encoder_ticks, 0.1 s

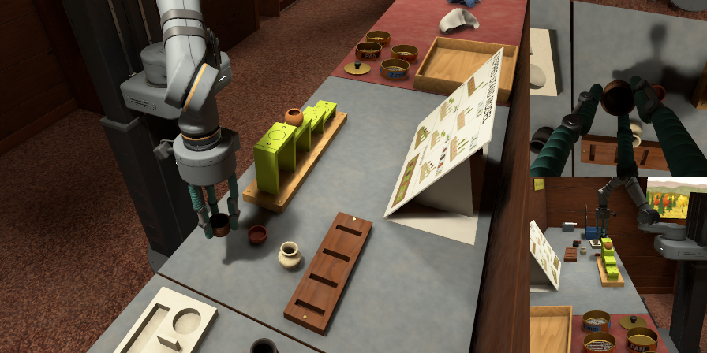R joints 18 34 32 95 -17 61 -118, 454 -352 117, 0 0 -100, -78 63 0, 44. Torso joints 725. Base. Camera 827 -753 684, -41 64 -65, 87 49 -7
2247,2430,2415,3132,1858,2743,703,44,725,0,0,2048

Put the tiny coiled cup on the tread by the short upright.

2191,2453,2323,3182,1839,2800,639,41,726,0,0,2048
